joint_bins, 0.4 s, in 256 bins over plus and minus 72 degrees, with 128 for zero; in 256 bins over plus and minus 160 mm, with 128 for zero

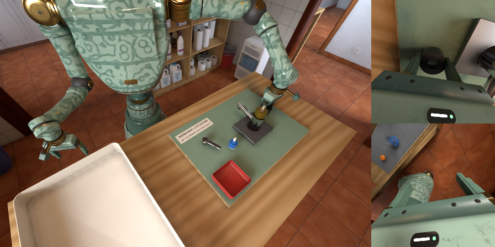R joints 5 -1 13 100 134 126 122, 362 -306 787, 0 0 -100, 0 -100 0, 110. L joints 70 87 -103 71 120 -64 25, 300 657 883, -1 0 -100, 46 -89 0, 55. Torso joints 400. Base. Camera 828 131 1505, -62 13 -78, 17 99 3

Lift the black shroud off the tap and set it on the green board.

128 128 128 128 128 128 128 255 126 125 127 125 129 131 125 104 128 128 128 128
